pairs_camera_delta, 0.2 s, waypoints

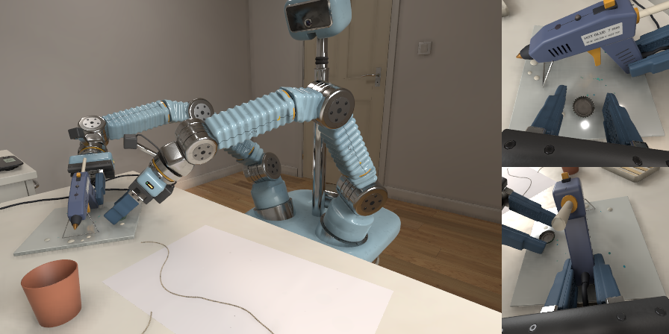R -367 73 699, 28 75 -60, -95 13 -29, 25. L -279 91 641, -76 64 12, -8 -28 96, 50. Camera 1033, -4 -96 -28

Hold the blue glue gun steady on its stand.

R: position x=+0 y=-1 z=+0 rotation rx=-0.2 ry=+0.6 rz=+0.4 grip=-24 | L: position x=+1 y=-2 z=+0 rotation rx=+0.2 ry=-0.3 rz=+0.1
